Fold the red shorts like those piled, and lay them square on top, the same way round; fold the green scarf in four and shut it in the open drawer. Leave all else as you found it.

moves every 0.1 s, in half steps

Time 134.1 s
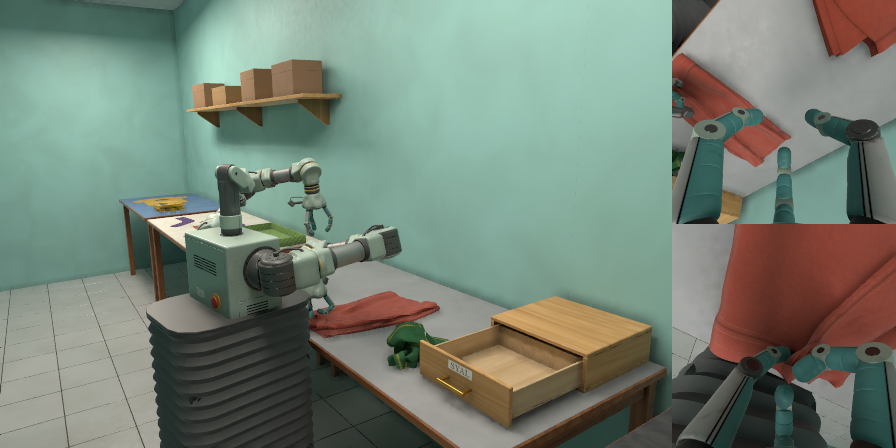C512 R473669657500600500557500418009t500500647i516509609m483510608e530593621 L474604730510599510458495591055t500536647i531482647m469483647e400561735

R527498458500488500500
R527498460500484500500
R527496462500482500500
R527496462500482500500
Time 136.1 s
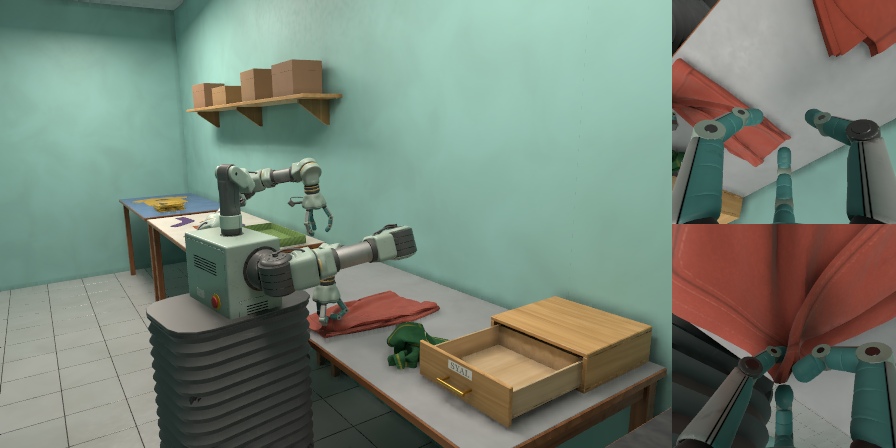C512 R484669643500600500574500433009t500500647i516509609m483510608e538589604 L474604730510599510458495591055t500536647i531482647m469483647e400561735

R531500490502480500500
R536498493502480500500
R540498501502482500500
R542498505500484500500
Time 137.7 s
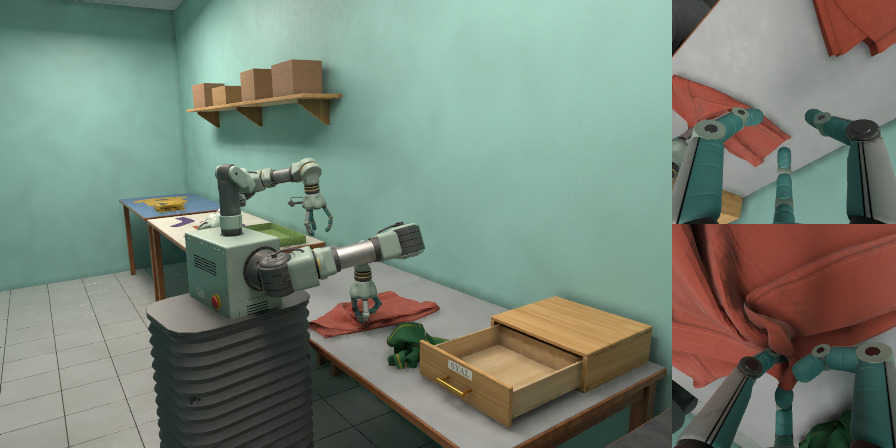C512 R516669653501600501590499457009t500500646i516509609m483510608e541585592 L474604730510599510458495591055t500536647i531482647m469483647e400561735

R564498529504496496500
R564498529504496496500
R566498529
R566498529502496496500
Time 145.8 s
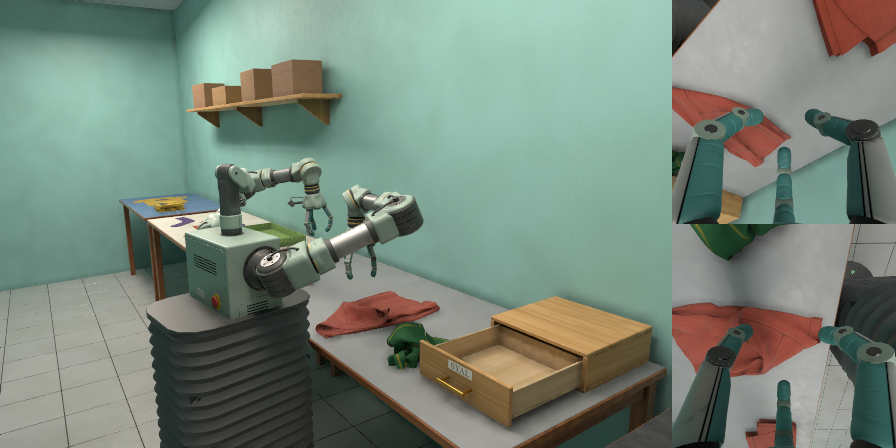C512 R510622643500600500400500498107t500440654i554531648m446531648e537564578 L474604730510599510458495591055t500536647i531482647m469483647e400561735

Rt500468491m474515501
Ri510506498m490506498
hold
Rt500500499i501500500m500500499
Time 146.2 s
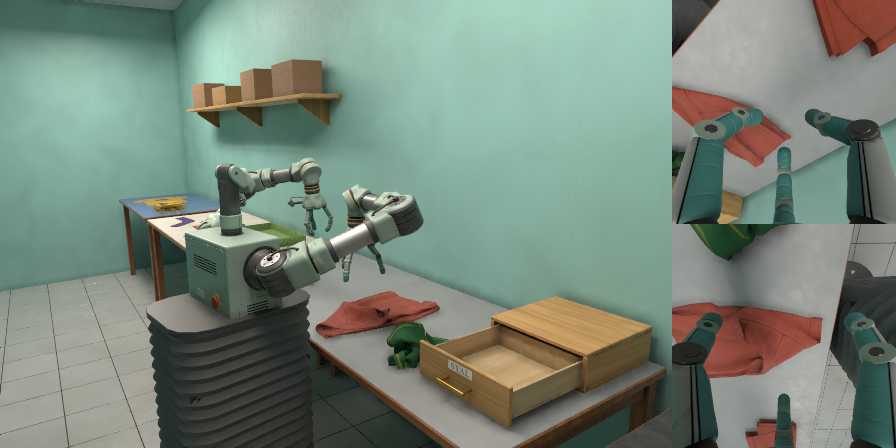C512 R510621643500600500400500498142t500418646i570541647m430541647e537564578 L474604730510599510458495591055t500536647i531482647m469483647e400561735

R500496494500502500500i499500500m501500500 L507498487500506500500
R503494488500504500500t500504500i499499500m502499500 L520500474500512502500
R506492475500510500500t500504501i497499501m503498501 L540506451498524504500
R509490465500514500500t500511503i488493504m513493504 L559512431498536506500
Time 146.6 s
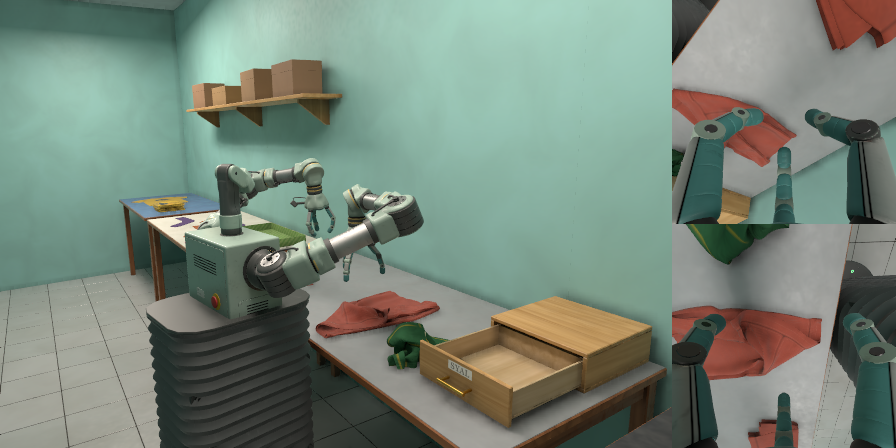C512 R510621641500600500400500501140t500422647i568540647m432539647e537564577 L478605726510599509465495594055t500536647i531482647m469483647e403560734

R511490457500518500500t500504500i496498500m504498500 L572518416496544506500
R513490455500520500500i497498499m502499499 L577522410497548508500
R512490453500520500500t500499499m499500498 L577526410497550508500
R513492455500520500500t500503500i498499499m501499499 L577530412497550508500t500499500m501500500
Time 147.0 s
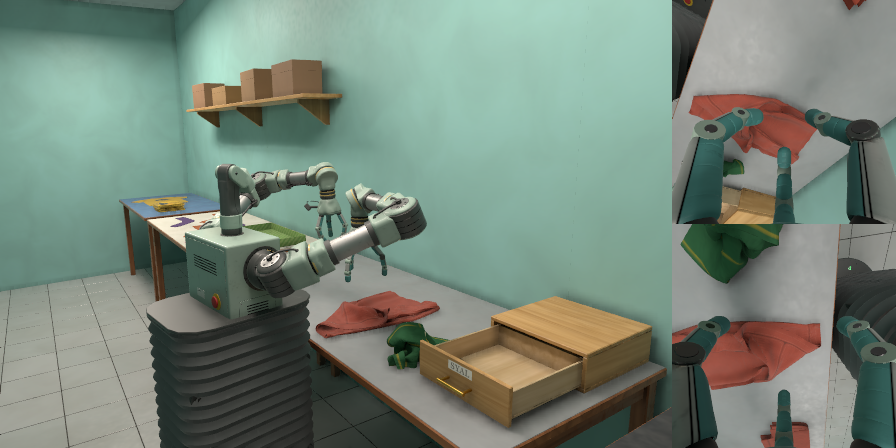C512 R512620635500600500400500510130t500426647i563536647m437537647e537564570 L488608714507600505486496599055t500536647i531482647m469483647e417560730

R513492455500520500500m503498499 L576534414496550506500
R513494457500520500500t500505500i496497500m505497500 L574538416496550506500
R513496457500520500500t500508500i493496500 L570542416496550506500
R513496457500520500500t500509499i496498499m505497500 L570544418496550506500i499500500
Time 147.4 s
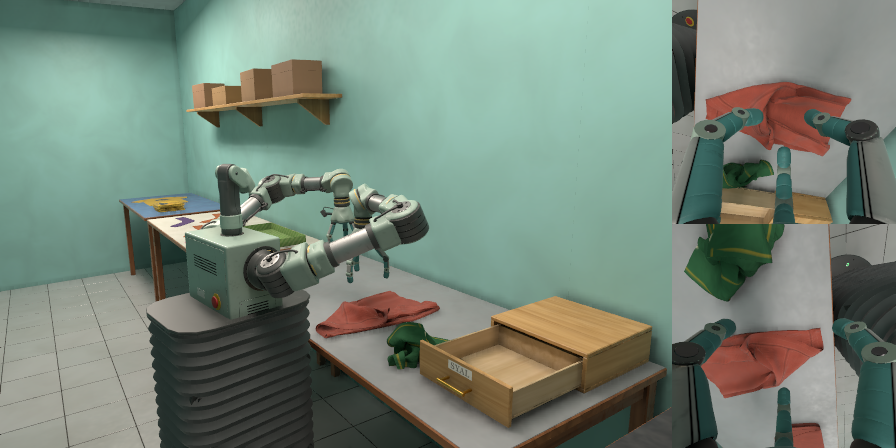C512 R515619628500600500402500522117t500434647i557533647m442533647e537565563 L501615700503600502517498599054t500535647i531482647m470482647e431562723

R513498457500520500500t500508500i492496500 L568546421498550506500
R513498457502522500500t500506500i496498500m505497500 L566548423498550506500
R513498459504524502500t500505500i491495500m509495500 L562550425498548504500
R513500459506526502500t500505500i495497500m505497500 L561554427500548502500t500499500i499501500m501501500
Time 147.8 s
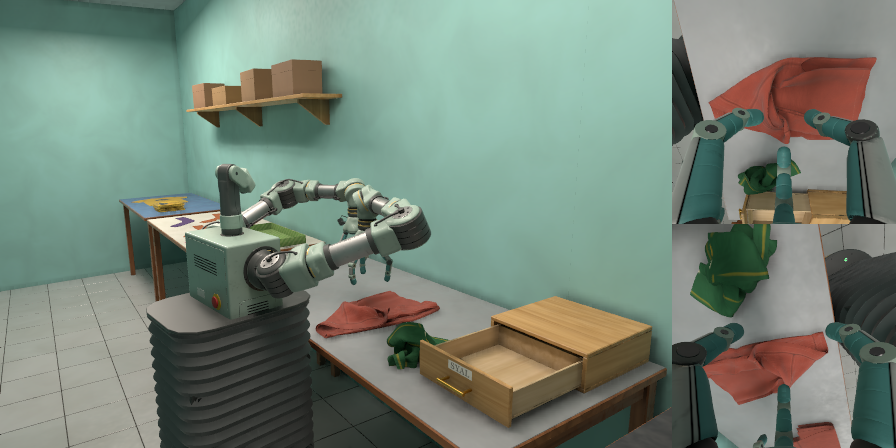C512 R517619621500600501406499533100t500442647i550529647m449529647e537567555 L512622688500600500542500591054t500535647i530482647m470483647e445566714

R513502459508526501500t500506500i491494500m510494500 L559560429500546498500
R511506459510526501500t500506500i495497500m505497500 L559568431500546496500
R511508461510526501500t500506500i491495500m510494500 L557574433500544496500
R511512461510528503500t500506500i495497500m505497500 L555580434500546496500
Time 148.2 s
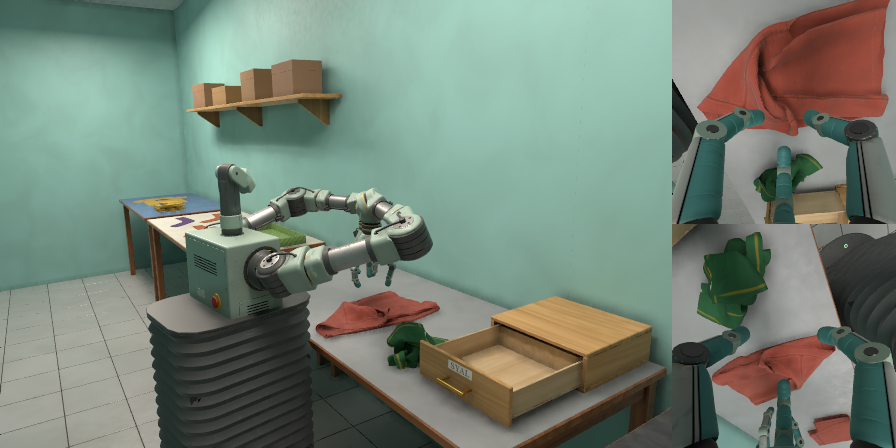C512 R519621615499600507411496546083t500449647i542524647m457524647e536571545 L522633677501600500563499578052t500534647i529483647m471483647e455573706

R513514461510528503500t500506500i491495500m510495500 L553584436502546496500
R513516461510528503500t500511500i496497500m505497500 L551590438502546496500t500499500m501500500
R512514467510524501500t500510500i495497500m504498500 L544582444502540496500
R508512473508520501500t500505500i495497500m504497500 L535570455500534496500
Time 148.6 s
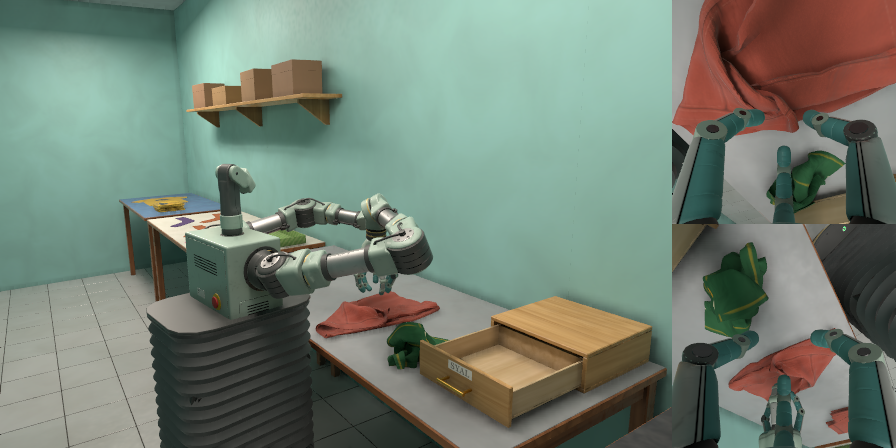C512 R522623610499599512419492558066t500460647i536521647m464521647e535577536 L530647668503600501579498561051t500533647i529483647m471483647e463581697

R505508482t500504499i494497499m506497499 L522546470500522498500
R501504490502508500500t500511497i486492496m515491496 L511526483500512498500
Rt500501500i499500500m501500500
Ri502501501m498501501
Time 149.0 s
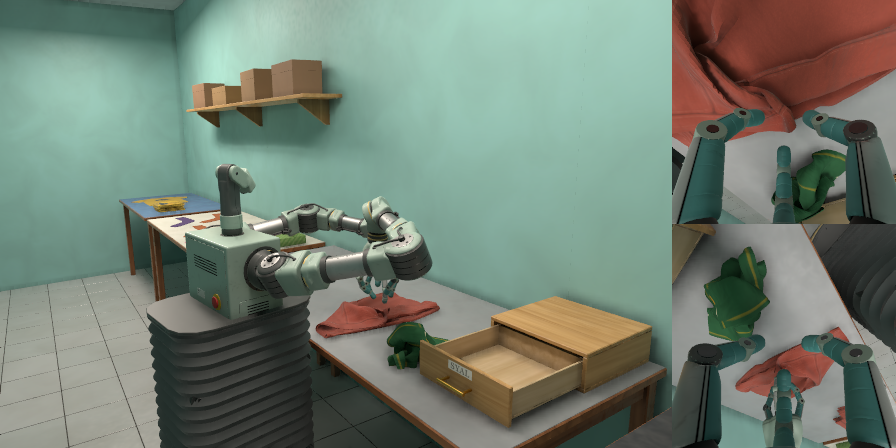C512 R523624608499599514422491561050t500466646i528516645m472516645e534579532 L532651665503600500583497555050t500533647i529483647m471483647e466586694

Rt500495501
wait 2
R496496500
hold
R494494502 L494496502
hold
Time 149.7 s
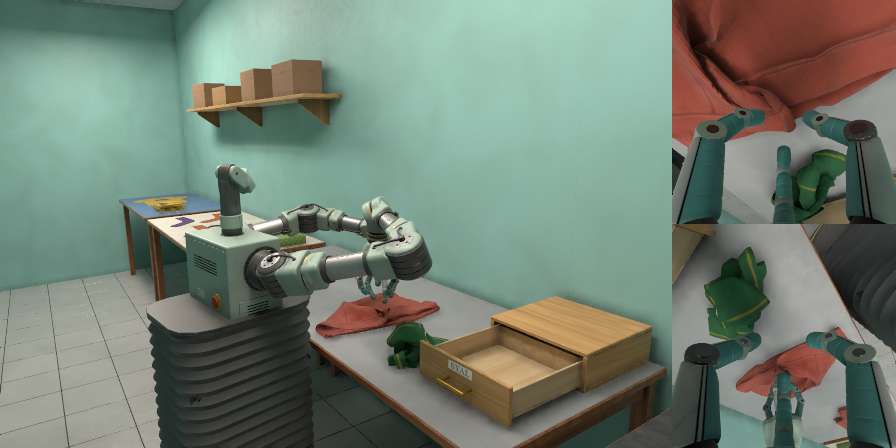C512 R523624608499599514422491562059t500462646i532519647m468519647e534579532 L532652664503600500583497555050t500533647i529483647m471483647e466586694

hold
L496498502
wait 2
L498504498i499500500
L500510496t500499500i498501500m501501500
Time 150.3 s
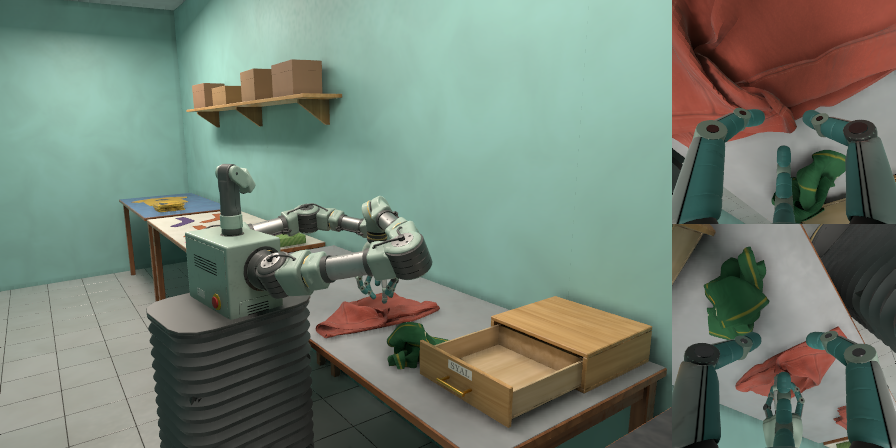C512 R522624608500599514422491561059t500462646i532519647m468519647e534579532 L532652665503600500583497555050t500533647i529483647m471483647e466586694

L502522494
L501530492
L503538490t500496499i494503498m505503498
L503540488t500499500i499501500m501500500
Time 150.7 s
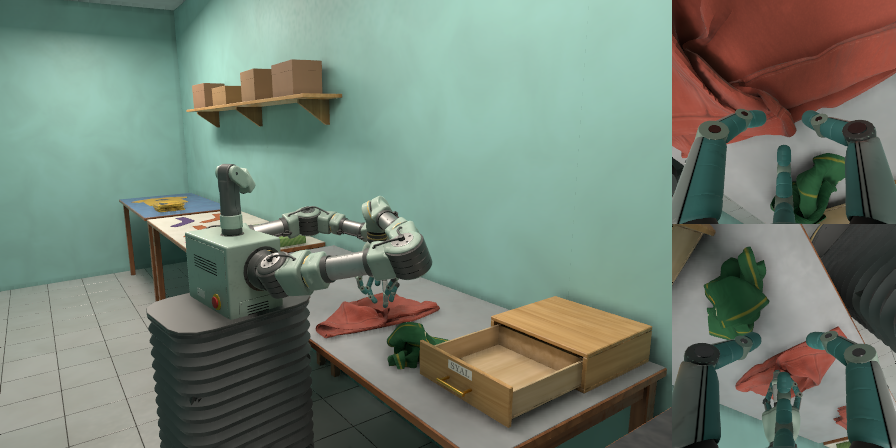C512 R522624608500599514422491561059t500462646i532519647m468519647e534579532 L533656664503600500583497555046t500531646i527485647m473484646e467589693

L503540488t500496499i495503498m505503499
L503538490t500501500i501500500m499499500
L501534490t500500501i501499501m499500501
L501526492t500501501
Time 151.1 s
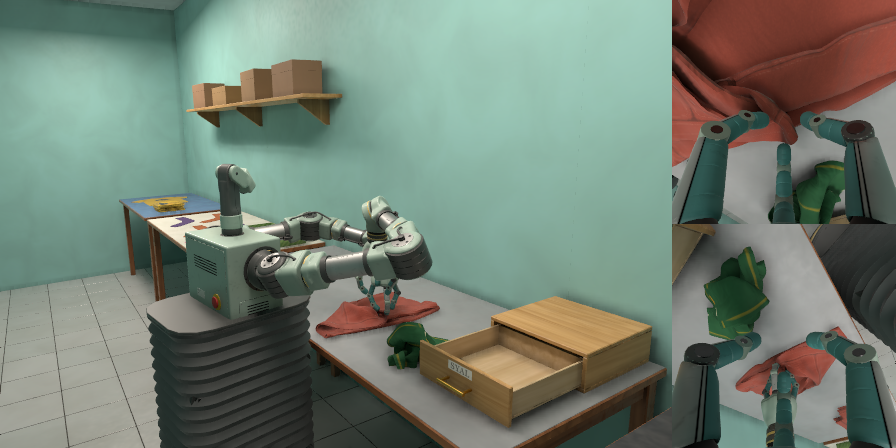C512 R522624608500599514422491561059t500462646i532519647m468519647e534579532 L534662662503600500583497555042t500530646i525486646m475485646e468593691

L500516494
hold
hold
hold
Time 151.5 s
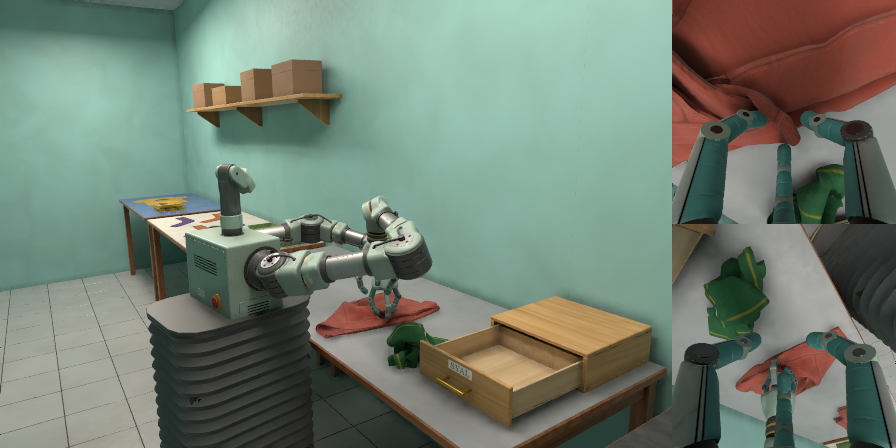C512 R522624608500599514422491561059t500462646i532519647m468519647e534579532 L534665661503600500583497555044t500530647i526485647m473485647e468595690

hold
Lt500497499i496502499m504502499
Lt500492498i490506497m510505497
Lt500497499i496503499m504502499
Lt500493498i491506497m509505497
Lt500500501i499501500m501500500
